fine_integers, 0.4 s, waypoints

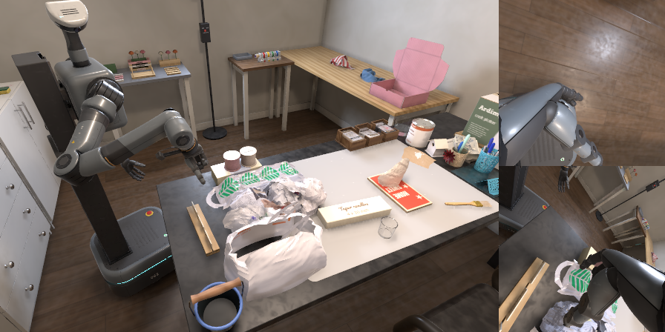R 222 -564 942, 17 -38 -91, 45 85 -27, 60, tips 17 -5 123, 28 99 125, 6 44 75, -13 40 66. L 212 236 502, 63 -66 -41, 11 -44 89, 96, tips 17 13 122, 29 -106 123, 6 -107 125, -18 -107 121. Base. Camera -145 -1303 1570, 50 63 -59, 78 -63 -1
22178,-56361,94176,6235,27692,-5012,5978,1667,-512,12317,2831,9856,12491,560,4375,7511,-1308,3997,6647,21171,23603,50185,19776,5380,6284,9600,1686,1264,12196,2906,-10599,12349,560,-10691,12459,-1799,-10703,12099,0,0,0

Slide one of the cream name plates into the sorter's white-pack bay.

15724,-69340,87265,5851,30333,-1230,5242,1664,-45,12369,2807,9296,12479,560,4369,7491,-1315,3996,6657,21195,23567,50161,19781,5380,6287,9600,1683,1261,12196,2905,-10594,12350,560,-10686,12460,-1800,-10705,12098,6,0,5
